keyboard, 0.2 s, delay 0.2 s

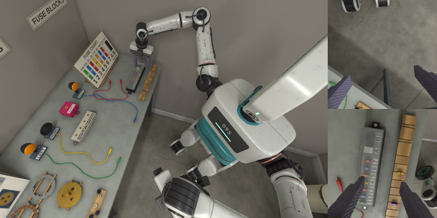R -53 743 739, 0 100 0, 97 0 -24, 72. L 85 617 -4, 0 100 0, 51 0 -86, 128. Base. Camera 881, 11 86 49, 99 -13 0

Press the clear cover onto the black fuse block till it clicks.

esc
